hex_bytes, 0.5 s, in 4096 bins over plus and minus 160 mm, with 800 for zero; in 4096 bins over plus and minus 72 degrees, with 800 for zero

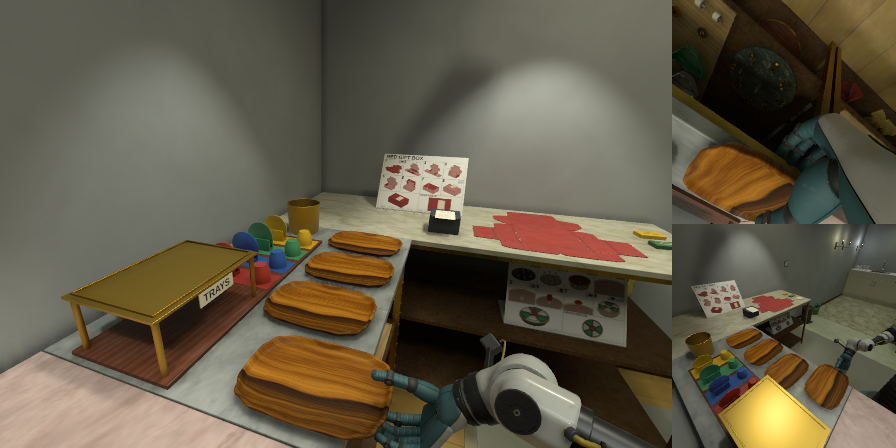R 78 442 394, -95 4 32, 4 100 -1, 62, tips 15 -3 124, 21 76 126, 4 73 125, -12 72 121, -27 74 109. Base. Camera 445, 1 32 95, 100 -2 0

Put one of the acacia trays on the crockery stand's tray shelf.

80080080080080080074E8008008007FF7808008017988008007AB8007FE795800800800800
